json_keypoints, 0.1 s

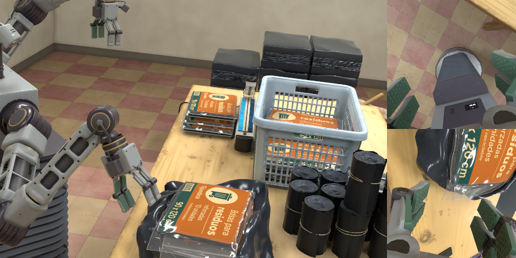R 139 -764 996, 24 -45 -86, 40 -76 51, 75. L 428 -35 1224, 0 0 -100, 0 -100 0, 112. Camera -542 -1803 1713, 58 72 -38, 80 -60 8
{"right": {"points": [109.7, -710.2, 1099.7, 119.6, -728.1, 972.3, 157.6, -800.3, 1020.7]}, "left": {"points": [428.2, -35.1, 1343.9, 428.0, -100.9, 1223.8, 427.9, 31.1, 1224.0]}}

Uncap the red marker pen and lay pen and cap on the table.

{"right": {"points": [129.9, -706.6, 1103.3, 146.1, -737.2, 985.2, 169.9, -778.9, 1012.0]}, "left": {"points": [428.2, -35.0, 1343.9, 428.1, -100.8, 1223.8, 428.0, 31.2, 1223.9]}}
